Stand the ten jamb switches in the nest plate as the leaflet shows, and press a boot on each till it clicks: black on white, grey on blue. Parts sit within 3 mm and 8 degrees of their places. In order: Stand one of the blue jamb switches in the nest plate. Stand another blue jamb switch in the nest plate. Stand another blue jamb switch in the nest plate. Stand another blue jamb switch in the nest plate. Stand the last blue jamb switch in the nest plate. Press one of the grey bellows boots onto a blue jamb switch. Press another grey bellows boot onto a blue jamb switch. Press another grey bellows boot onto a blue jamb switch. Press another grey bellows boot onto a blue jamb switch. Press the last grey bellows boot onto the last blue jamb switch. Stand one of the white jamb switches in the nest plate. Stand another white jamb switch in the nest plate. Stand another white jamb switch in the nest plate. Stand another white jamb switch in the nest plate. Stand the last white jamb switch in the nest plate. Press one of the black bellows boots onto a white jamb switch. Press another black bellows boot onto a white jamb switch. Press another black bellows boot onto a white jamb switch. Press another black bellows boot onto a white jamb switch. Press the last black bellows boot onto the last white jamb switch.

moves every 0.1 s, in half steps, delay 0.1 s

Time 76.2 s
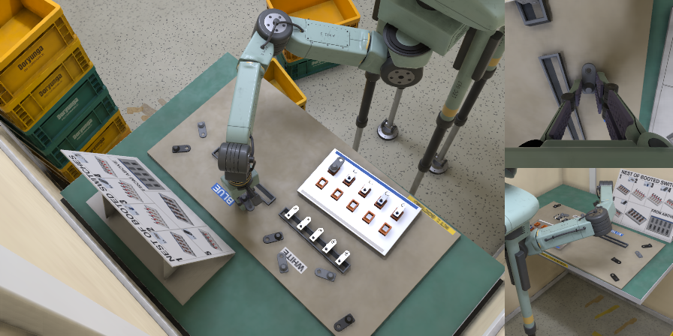C564 R465833389500600500418500443022e488768477

R500450500500498500500
R504446500500486500500
R510450503500474500500
R525464505500466500500
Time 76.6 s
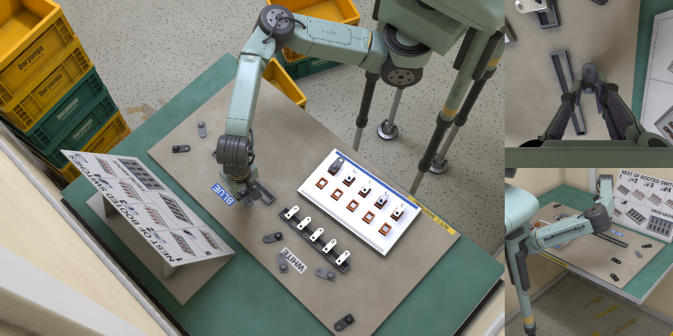C564 R465824390500600500420500440022e489764477

R541478506500464500500
R549492508501464498500
R551500507501464498500
R551502507501464498500
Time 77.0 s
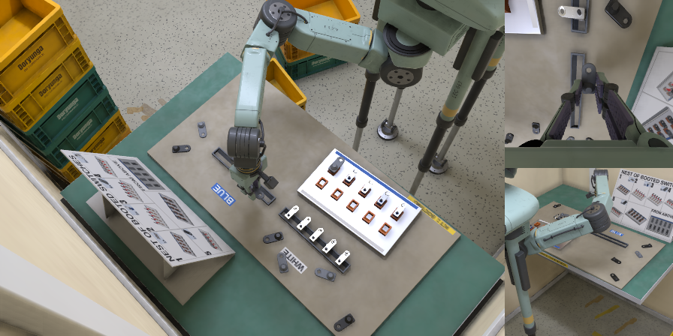C564 R473818391500600500438500421022e490762480

R551500507500464500500
R552500510500464500500
R553498508501462498500
R550498509501464498500
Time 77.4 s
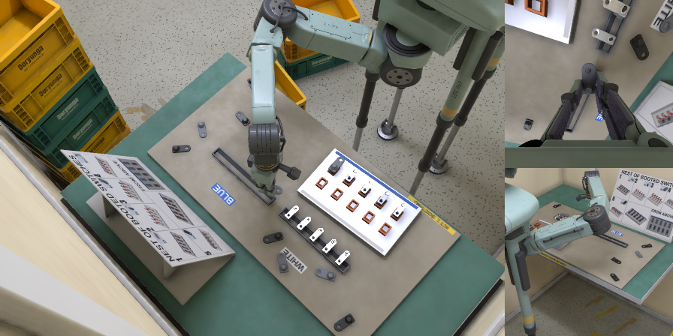C564 R484819392499600500462499407022e490763483

R550500509501464498500
R550500509500464500500
R551498507500464500500
R552498510501464498500
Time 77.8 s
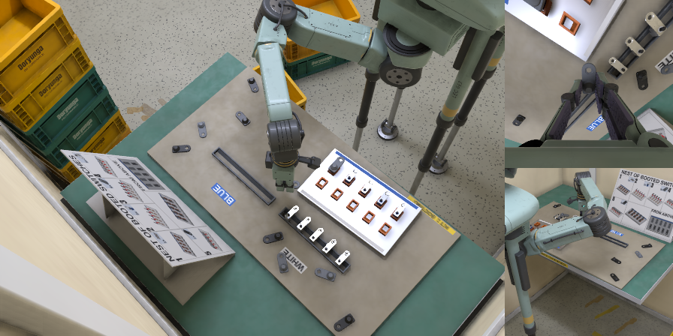C564 R495818394500600500488500401022e490764484

R552500510501464498500
R552500510501464498500
R552498510501464498500
R551500507500464500500e500500496
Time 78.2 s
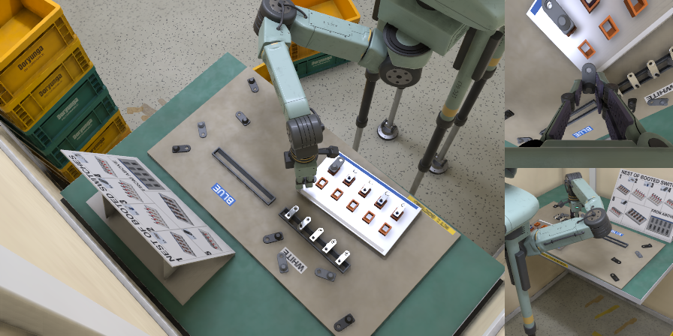C564 R507818396500600500516500401022e490765485

R553502506500464500500
R553500506501464498500
R553500508501464498500
R552500510500466500500
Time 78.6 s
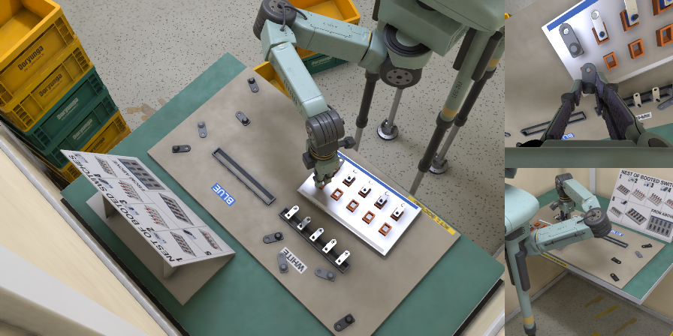C564 R518818398500600500542500409022e490765483

R552500510500464500500
R553498508501464498500
R553500506501464498500
R545510506501472498500
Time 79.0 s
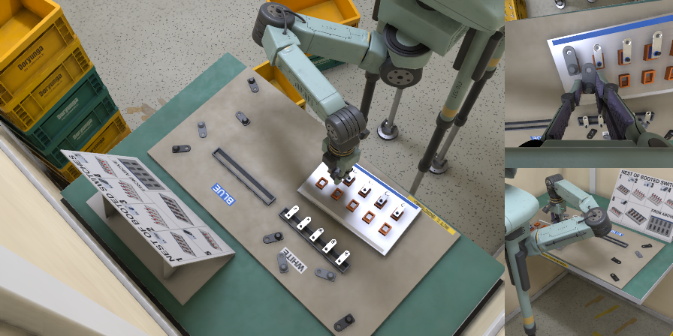C564 R529818400499600500564501423022e489767480

R536520505500480500500
R521524503500488500500
R508520502
R500512500
